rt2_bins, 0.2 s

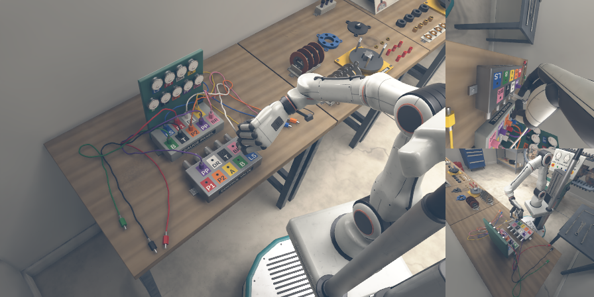R 475 272 116, 48 63 -61, -82 56 -7, 1, tips 25 50 154, 26 80 156, 9 64 89, -14 61 79, -31 60 72. Base. Camera -175 574 1059, 54 -21 -82, -30 -95 5

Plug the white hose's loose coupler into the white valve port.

0 116 166 136 160 110 123 255 128 128 128 128 128 128 128 128 128 128 128 128 128 128 128 128 128 128
